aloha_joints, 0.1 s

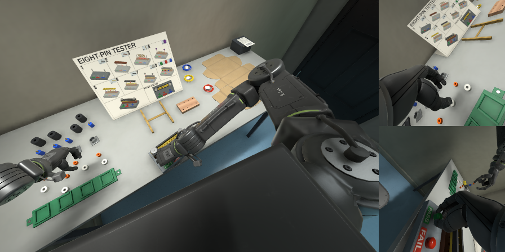R joints 74 37 -122 127 19 -34 26, 314 -9 857, 25 4 -97, -5 100 3, 10, tips 13 29 104, 20 52 105, 5 51 105, -8 36 47, -18 35 43. L joints 78 85 -106 130 38 -43 56, 414 296 936, 0 0 -100, -98 20 0, 28, tips 13 -19 104, 20 -60 105, 5 -60 106, -8 -34 55, -18 -33 50. Torso joints 783. Base. Camera 115 -26 1438, 47 -21 -86, -40 -92 0
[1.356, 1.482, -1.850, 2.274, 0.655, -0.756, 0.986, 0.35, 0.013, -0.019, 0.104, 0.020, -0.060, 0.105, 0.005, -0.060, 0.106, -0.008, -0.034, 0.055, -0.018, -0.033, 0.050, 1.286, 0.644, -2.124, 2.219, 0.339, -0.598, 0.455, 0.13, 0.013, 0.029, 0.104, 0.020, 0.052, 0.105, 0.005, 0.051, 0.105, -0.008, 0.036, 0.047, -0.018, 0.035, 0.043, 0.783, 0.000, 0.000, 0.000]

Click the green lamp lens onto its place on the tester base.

[1.356, 1.482, -1.850, 2.274, 0.655, -0.756, 0.986, 0.35, 0.013, -0.019, 0.104, 0.020, -0.060, 0.105, 0.005, -0.061, 0.106, -0.008, -0.034, 0.055, -0.018, -0.033, 0.049, 1.284, 0.630, -2.124, 2.180, 0.360, -0.555, 0.452, 0.00, 0.013, 0.038, 0.101, 0.019, 0.047, 0.104, 0.005, 0.046, 0.103, -0.008, 0.035, 0.048, -0.018, 0.035, 0.043, 0.783, 0.000, 0.000, 0.000]
